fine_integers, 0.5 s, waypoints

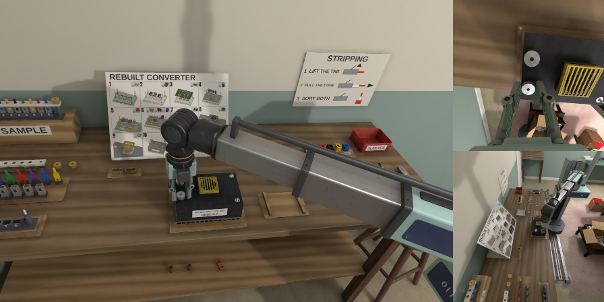R 722 -419 106, 0 0 -100, -99 -14 0, 29. Base. Camera 742 155 753, -18 -74 -64, -98 15 9
72204,-41850,10607,-23706,20602,-15,2863,0,0,0

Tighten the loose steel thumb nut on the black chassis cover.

72226,-41833,10592,-23139,21234,12,0,-4,1,1
